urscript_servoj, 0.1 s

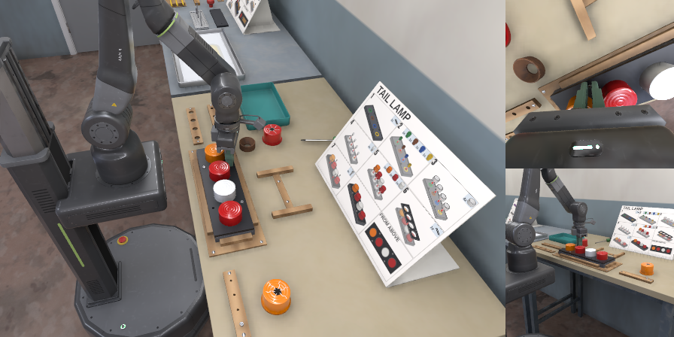R joints 8 24 116 0 40 -167, 371 -112 47, 0 0 -100, -36 -93 0, 8. Torso joints 446. Base. Camera 236 -892 760, 18 70 -69, 97 -25 0
servoj([0.1464, 0.4242, 2.0215, -0.0015, 0.6978, -2.9179])
rq_move(237)
set_torso([0.446])
set_base([0.000, 0.000, 0.0000])

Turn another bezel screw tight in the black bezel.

servoj([0.1460, 0.4209, 2.0287, -0.0028, 0.6858, -2.8816])
rq_move(255)
set_base([0.000, 0.000, -0.0003])
